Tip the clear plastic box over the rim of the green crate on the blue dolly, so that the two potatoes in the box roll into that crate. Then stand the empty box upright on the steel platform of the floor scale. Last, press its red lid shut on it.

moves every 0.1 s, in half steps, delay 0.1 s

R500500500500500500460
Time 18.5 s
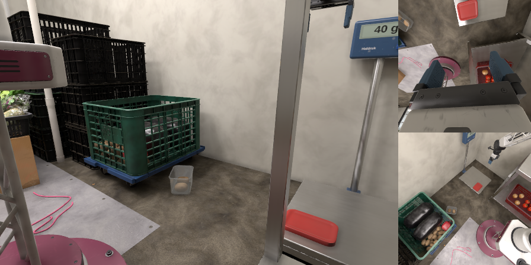C515 R592471425500600500580500440094e489308391

R496504502500498500460
R489512507500494500460
R475526516500488500500
R463540528500482500460
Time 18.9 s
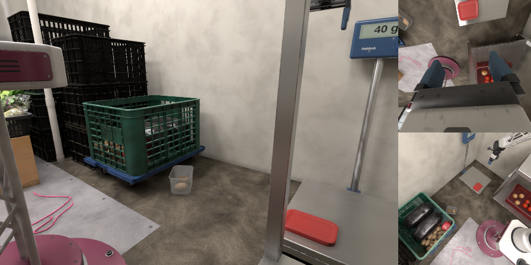C515 R590473426500600500582500443084e489308391

R450554539500476500460
R438564546500470500471
R432570549500466500500
R430572549500466500500
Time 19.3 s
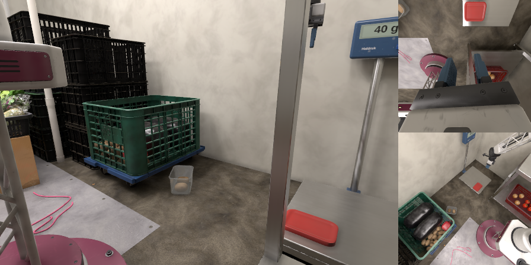C515 R579485434500600500592500460034e489311397

R432570549500466500500
R430572549500468500500
R431572551500468500500
R432572549502466500500
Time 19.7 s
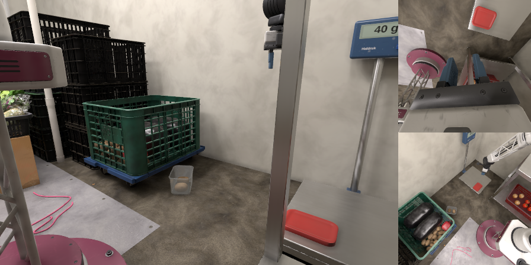C515 R564500445500600500599500483034e489317406

R432572549502466500500
R432572549500466500500
R432572549500466500500
R432572549500466500500
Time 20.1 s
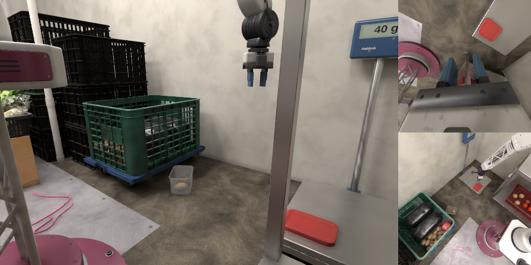C515 R548518456500600500599500511034e489327420

R432572549500468500500
R432572549500468500500
R432572549500466500500
R432574549500466502500
